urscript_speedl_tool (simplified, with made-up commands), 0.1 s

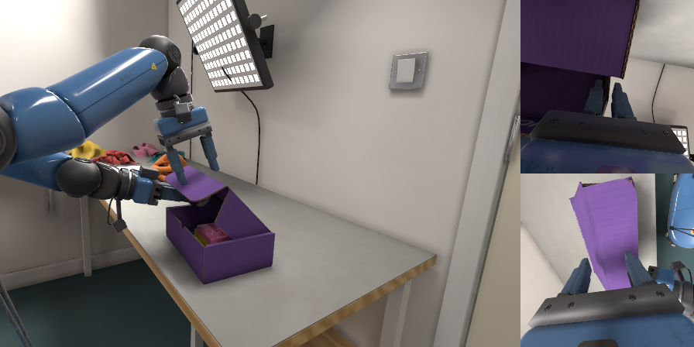R -120 130 605, 29 94 18, -79 34 -50, 62. L -166 207 695, 82 25 51, -53 -1 85, 20. Base. Camera 311, 1 20 98, 100 -7 0

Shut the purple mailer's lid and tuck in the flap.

right: speedl(in_tool([0.000, 0.000, 0.000, 0.00, 0.00, 0.00]), a=5)
right: rq_move(87)
left: speedl(in_tool([0.002, 0.003, -0.051, 0.00, 0.00, 0.00]), a=5)
left: rq_move(200)
set_base([0.000, 0.000, 0.00])
